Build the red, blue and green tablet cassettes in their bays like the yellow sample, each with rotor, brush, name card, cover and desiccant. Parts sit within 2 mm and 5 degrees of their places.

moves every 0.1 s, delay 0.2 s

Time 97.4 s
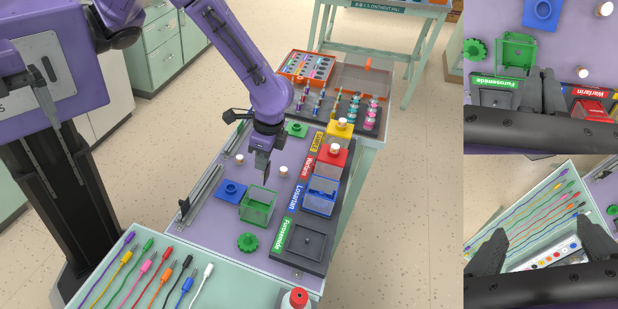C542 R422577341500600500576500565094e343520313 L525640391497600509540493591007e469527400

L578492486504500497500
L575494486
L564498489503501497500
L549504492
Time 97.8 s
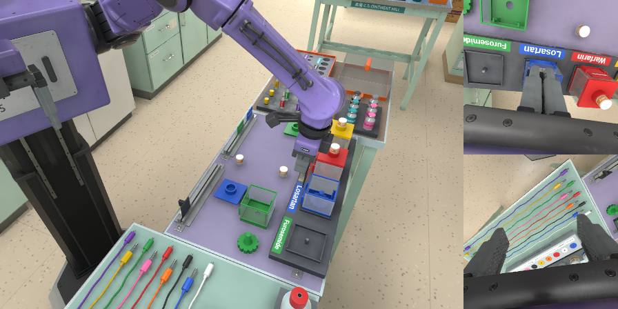C542 R422577341500600500576500565094e343520313 L548638386499599514540488591007e480539400

L532507495
L517506497500500499500
hold
hold
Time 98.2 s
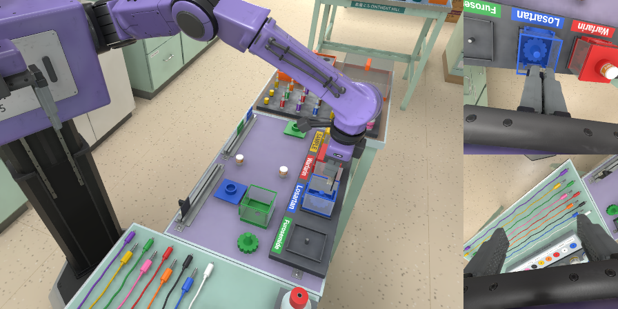C542 R422577341500600500576500565094e343520313 L561639384500599516541486590007e488551402

hold
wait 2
L501504500
L501508499499500500500
L501513499
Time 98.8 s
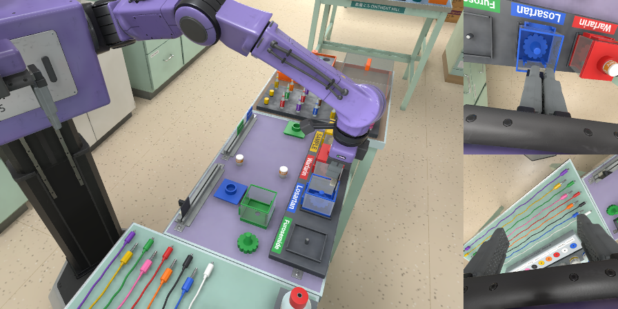C542 R422577341500600500576500565094e343520313 L561639384500599515540486590007e489552402

L502517498
L502518499
L502517499
L501513499
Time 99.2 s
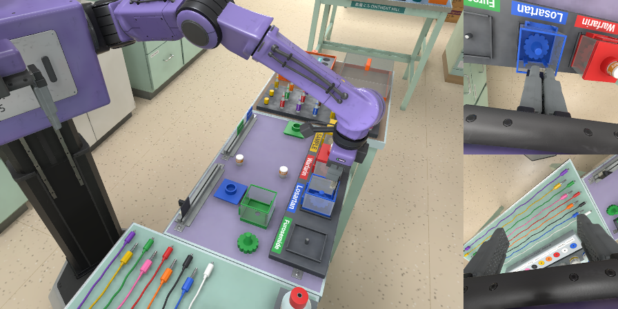C542 R422577341500600500576500565094e343520313 L562643384500599515541487590007e490556402

L500510499
L499507498
L499506497
L499505498
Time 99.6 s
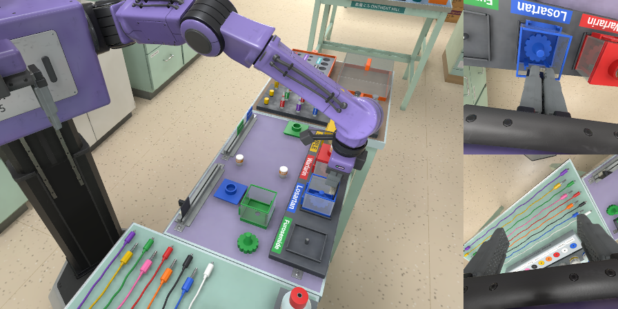C542 R422577341500600500576500565094e343520313 L562647383500599514540487590007e490558402

L500505499
L500507501496500501500
L501510504493500503500
L501514505490500504500
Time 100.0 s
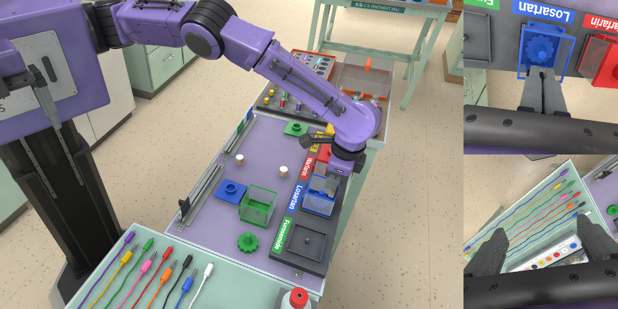C542 R422577341500600500576500565094e343520313 L562649383500599514540487590007e491559402

L502518505489500505500
L501520504491500504500
L501520503
L500517501
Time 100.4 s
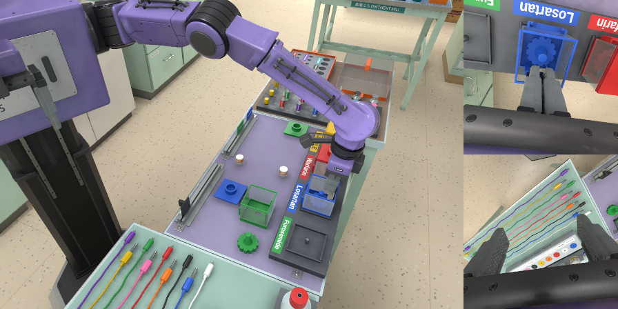C542 R422577341500600500576500565094e343520313 L562653384496600505541497591007e494561407

L500513500
hold
hold
hold
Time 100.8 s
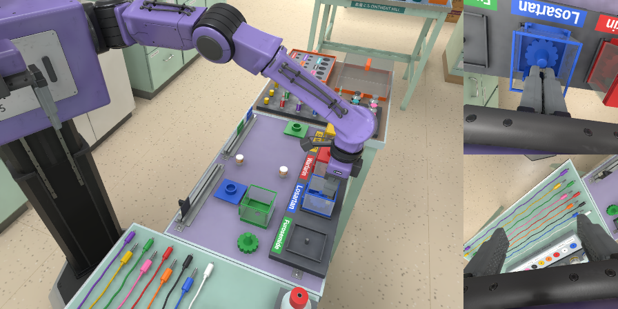C542 R422577341500600500576500565094e343520313 L563658385495600502541500591007e495565408

hold
hold
L500501500500500500510
hold
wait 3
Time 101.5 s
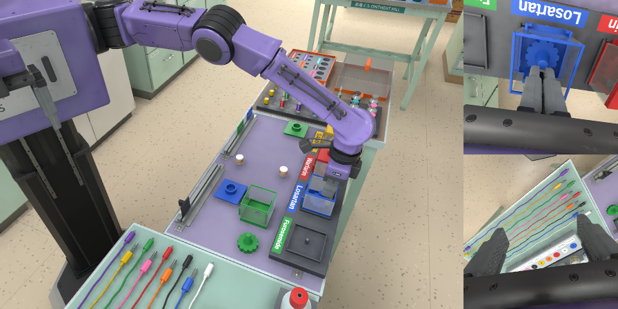C542 R422577341500600500576500565094e343520313 L563658385495600502541500591007e495565408

hold
L500496500
L499489500
L499475501
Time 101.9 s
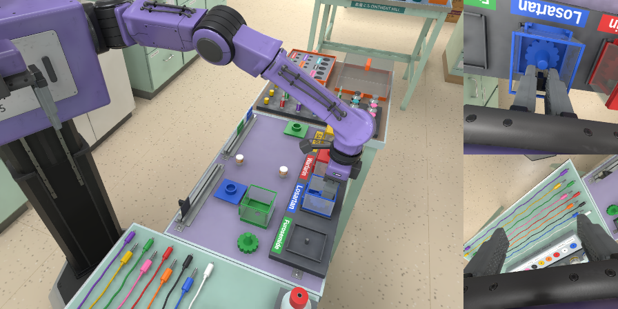C542 R422577341500600500576500565094e343520313 L563658385495600502541500591017e495565408

L498460503e493468498
L495448511
L489443523
L481451538500500500540
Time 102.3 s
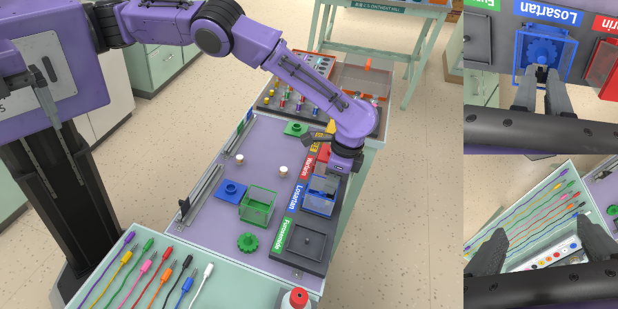C542 R422577341500600500576500565094e343520313 L562650385495600502541500591017e493557407

L474467552500500501540
L469486563501500501528
L466501568
L465510570
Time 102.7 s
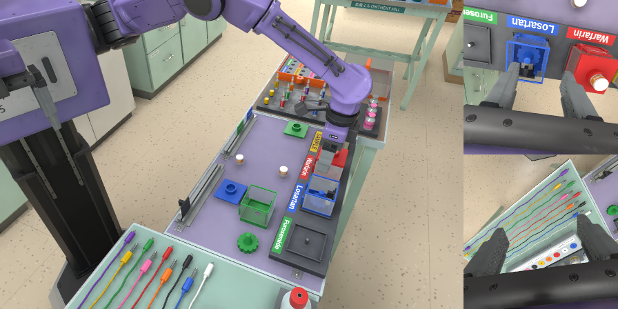C542 R421577341500600500576500565094e343520313 L556637398496600501541501591062e488539412

L465514570e494474524
L465515569500499501500e496479525
L465515569
L465515569
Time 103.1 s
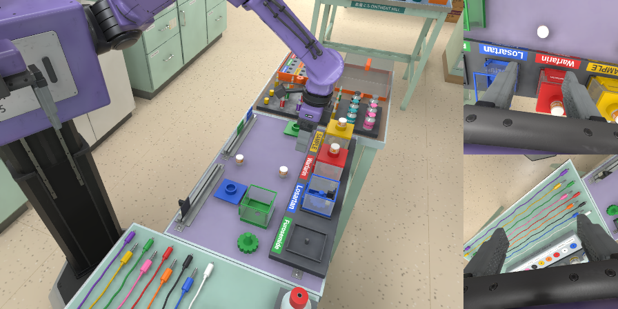C542 R422577341500600500576500565094e343520313 L547641418495600502541500591062e486530419

L465515569
L465516569501500501500
L465516568
L465516568
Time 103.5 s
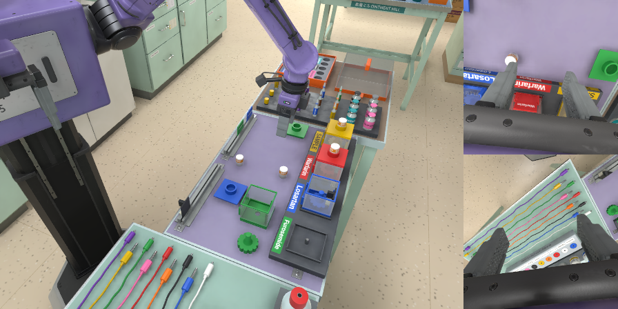C542 R422577341500600500576500565094e343520313 L537645439495600502540501592062e486526429

L465515568
L465515569
L465515569
L466515567
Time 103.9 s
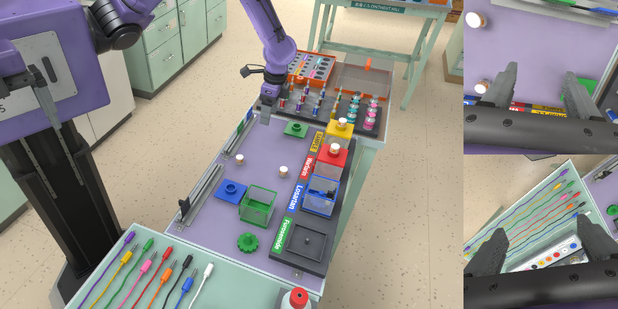C542 R422577341500600500576500565094e343520313 L527650459494600502540500592062e487525441

L468515563501499501500
L472513554
L478510542
L485506529
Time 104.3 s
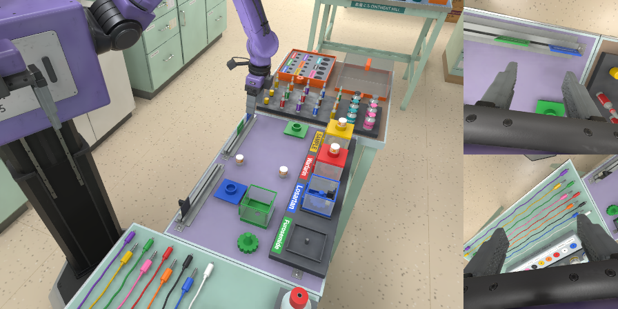C542 R422577341500600500576500565094e343520313 L517654478494600502540501592062e487526454

hold
hold
hold
hold
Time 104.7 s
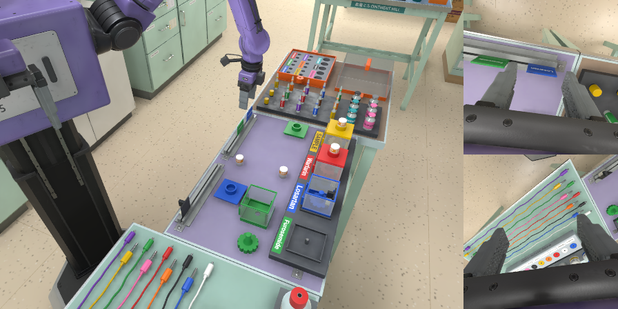C542 R422577341500600500576500565094e343520313 L514655486493600503539500592062e486527459

hold
L500508501
L500516502500501500500
L500526502
L500531502
L500529501
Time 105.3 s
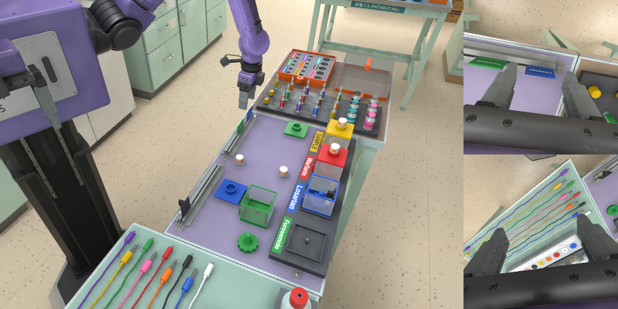C542 R422577341500600500576500565094e343520313 L514658486493600503540500592062e488529460

L500524500
L499515500
L500508500500500499500
L499503500
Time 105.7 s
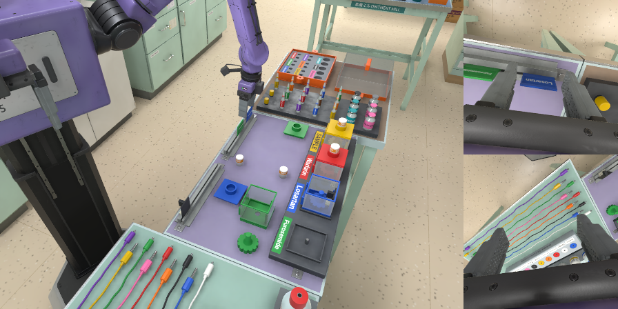C542 R422577341500600500576500565094e343520313 L514666486493600503540500592062e491535463

hold
hold
L500500500500500500460
L500500500500500500460
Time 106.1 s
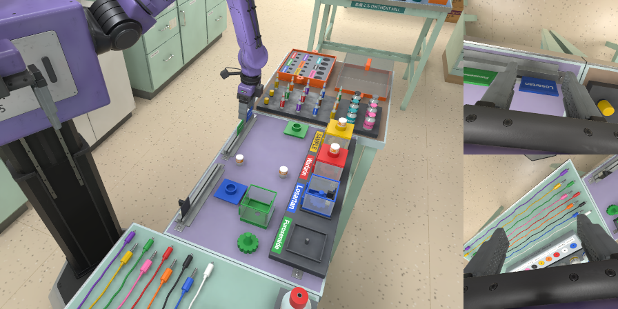C542 R422577341500600500576500565094e343520313 L514668486494600503540500592062e491536464

L500500500500500500460
L500500500500500500490
L500498500500500500490
L500492500500500500490
L500483499
L502468493e490476482
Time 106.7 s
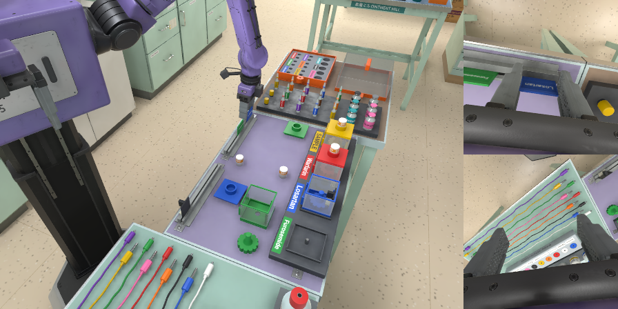C542 R422577341500600500576500565094e343520313 L514668486494600503540500592049e491535463

L505457483
L512456466499500500500
L517463450498500501500
L522476436497500502500
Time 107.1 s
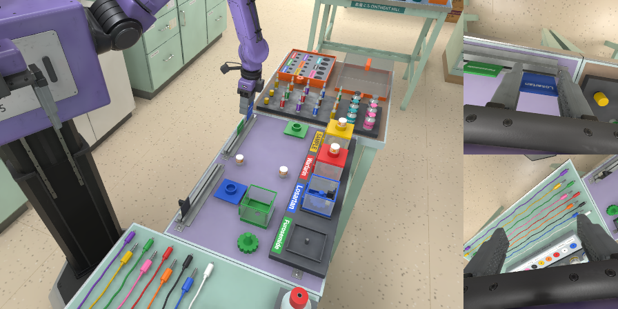C542 R422577341500600500576500565094e343520313 L515659484494600503540500592049e488528457

L525487429
L526495425497500502500
L526498424497500501500
L526500424497500501500
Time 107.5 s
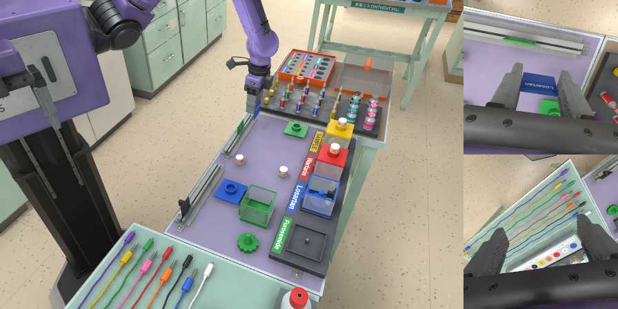C542 R422577341500600500576500565094e343520313 L521651466493600501540502592049e487524445

L526500424497500501500
L526500423497500501500
L526500423496500501500
L527500423
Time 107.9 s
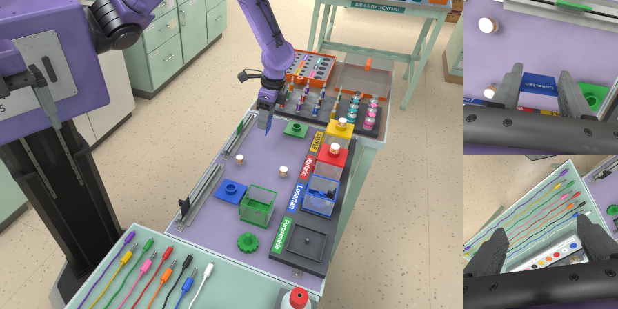C542 R422577341500600500576500565094e343520313 L529651444491600499540505592049e488527433

L526500424496500501500e504519465
L526500424e504522465
L526500424497500501500e504524467
L525500426497501501500e504526471
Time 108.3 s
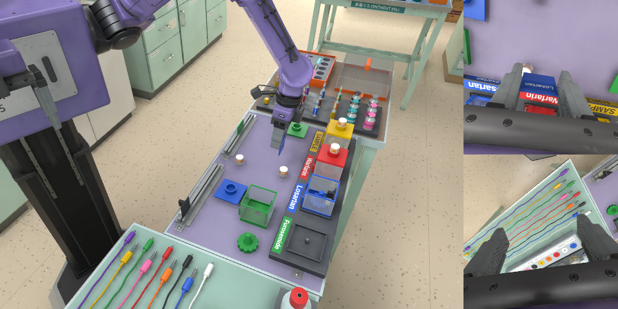C542 R422577341500600500576500565094e343520313 L536651422490599496540508591049e489532423

L523500432497500501500e505527474
L519500445
L514500459498500500500
L508500475
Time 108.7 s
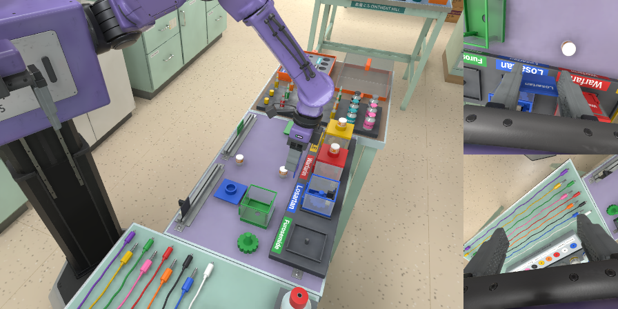C542 R422577341500600500576500565094e343520313 L544651400489599493540511591049e490539414

hold
hold
hold
hold
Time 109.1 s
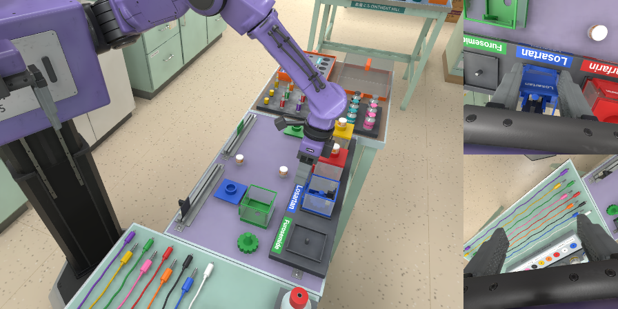C542 R422577341500600500576500565094e343520313 L546651392489599492540512591049e490542412

L502502500500500501500
L503505500
L503507500
L503507501
L502506502
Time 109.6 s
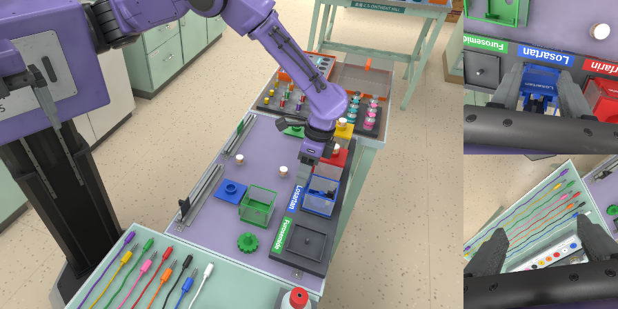C542 R422577341500600500576500565094e343520313 L547652392488599492540512591049e491544412

L501505503
L501505502
L500506501
L500508499503500498500
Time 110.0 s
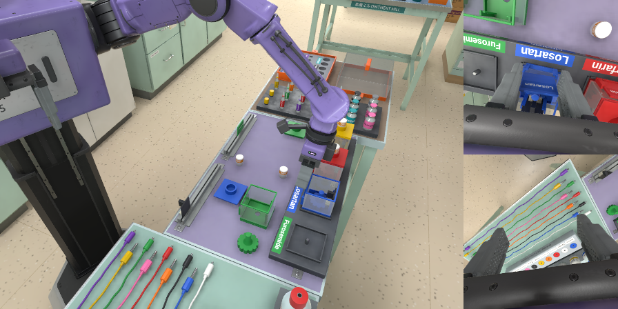C542 R422577341500600500576500565094e343520313 L547654392488599492540512591049e492545413

L499510498506500497500
L498511497509500496500
L498512497510500496500
L498512498
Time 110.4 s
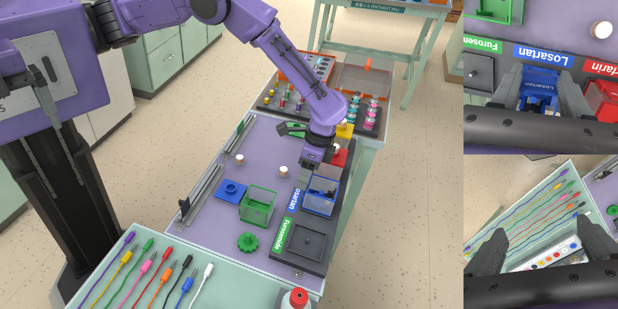C542 R422577341500600500576500565094e343520313 L547656392489599495540509591049e491547410

L499510499505500498500
L499508500502500499500
L500504500
hold
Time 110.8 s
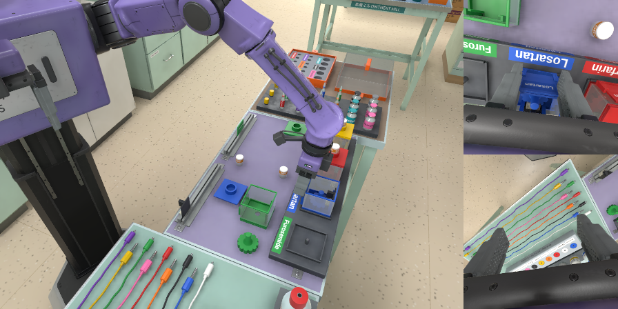C542 R422577341500600500576500565094e343520313 L547659391492600503540501592049e490550406

hold
hold
L500500500500500500510
hold
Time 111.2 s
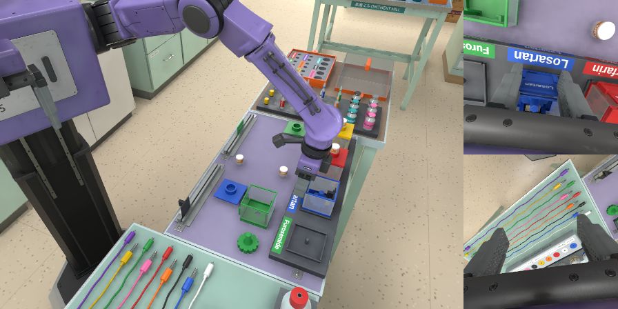C542 R422577341500600500576500565094e343520313 L547660391493600503540500592049e490550405

hold
hold
L500496500
L500489500
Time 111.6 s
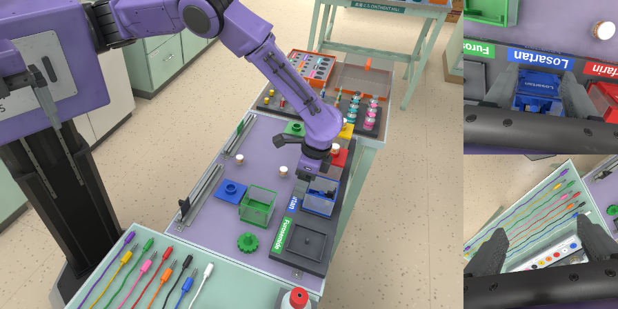C542 R422577341500600500576500565094e343520313 L547660391493600503540500592059e490550405

L495481501
L485473503
L470475505500500499507
L452484508499501498500
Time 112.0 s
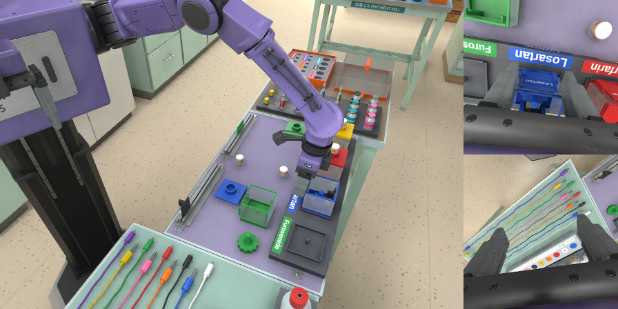C542 R422577341500600500576500565094e343520313 L546656392493600503540500592059e488546406

L439495511499501497500
L430503513499502497500
L427508514499502497500
L426510514499502497500
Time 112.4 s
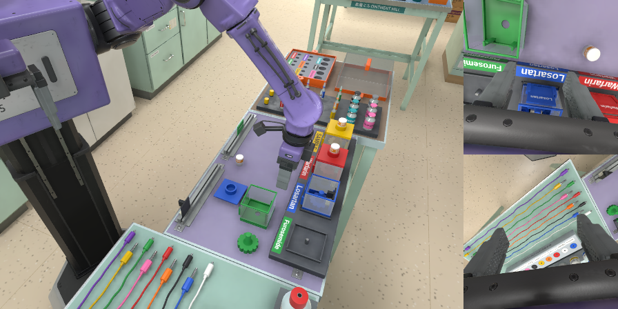C542 R422577341500600500576500565094e343520313 L531653394496600502541500591066e481534405

L428513513499502497500
L433517513
L445521510499501498500
L462522507
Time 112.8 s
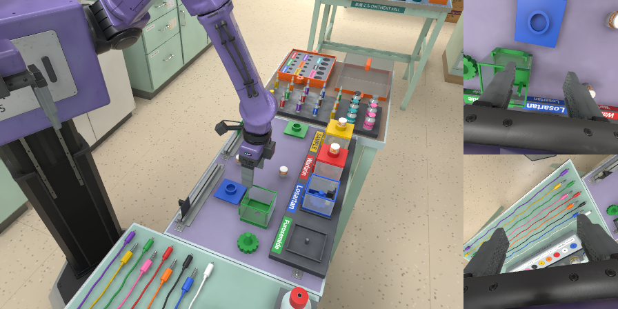C542 R422577341500600500576500565094e343520313 L510656398499600500543500590066e474526406

L478519504
L490513502
hold
hold
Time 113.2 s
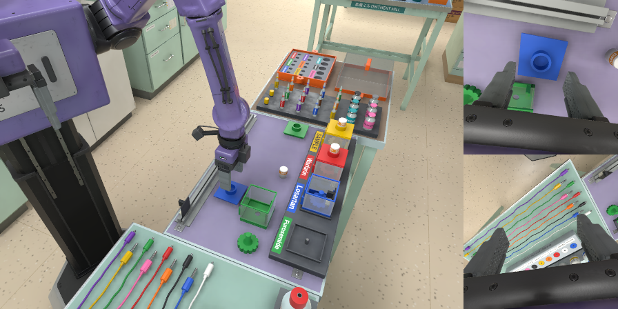C542 R422577341500600500576500565094e343520313 L500662400500600500543500590066e476527407

hold
hold
hold
L501506501500500501480
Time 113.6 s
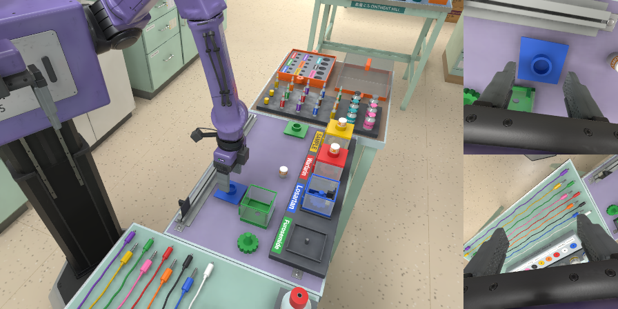C542 R422577341500600500576500565094e343520313 L500663400500600500543500590066e476527407

L501513501
L501521501
L501526500
L501524500
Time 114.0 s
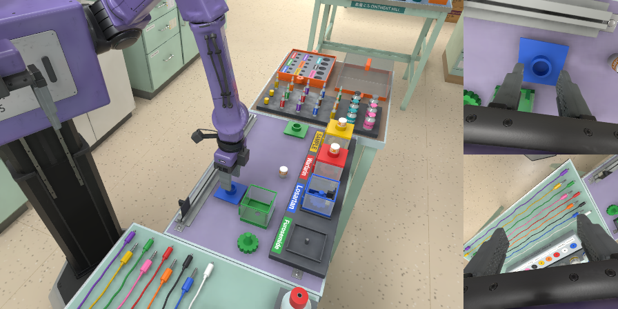C542 R422577341500600500576500565094e343520313 L500666400499600500543500590046e478530407

L501520500
L500512500
hold
hold
